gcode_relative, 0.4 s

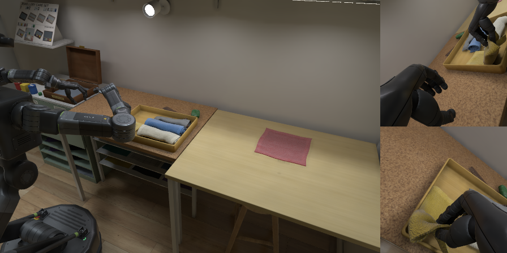R 474 -253 855, -14 10 -98, 99 1 -14, 4, tips 13 32 125, 21 51 126, 4 52 127, -12 47 121, -28 49 110. L 459 4 927, 17 -22 -96, -73 63 -28, 40, tips 15 -19 125, 21 -74 125, 4 -75 125, -12 -75 121, -27 -77 109. Base. Camera -507 -1132 1602, 77 35 -54, 41 -91 -1

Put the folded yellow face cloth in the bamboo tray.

T1 G91 G1 X4.6 Y0.1 Z-4.9 A-0.2 B2.3 C0.0 S0.0
T2 G91 G1 X0.0 Y0.0 Z0.0 A0.0 B0.0 C0.0 S40.5
